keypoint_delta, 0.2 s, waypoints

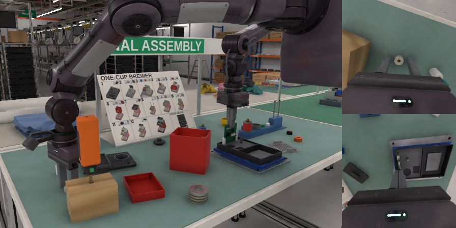R 223 269 987, 0 100 0, 61 0 -79, 1. L -269 360 677, 0 100 0, -74 0 67, 47. Base. Camera 374, 0 23 97, 100 -1 0

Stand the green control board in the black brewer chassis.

R500501500492500508505500490 L500500500523500479477500520 B500500500
